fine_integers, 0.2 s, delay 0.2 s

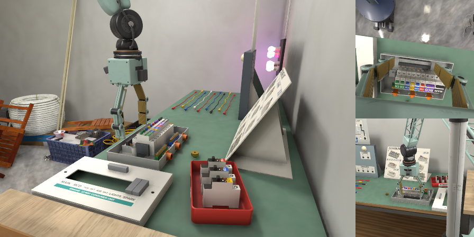R 529 563 920, 0 0 -100, 0 100 0, 141. Base. Camera 937 -92 1202, -32 89 -31, 94 34 0
52862,56315,92046,38,-31401,-6,14121,0,0,0

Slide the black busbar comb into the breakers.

52786,56391,90410,33,-31415,-32,14120,-7,9,-2
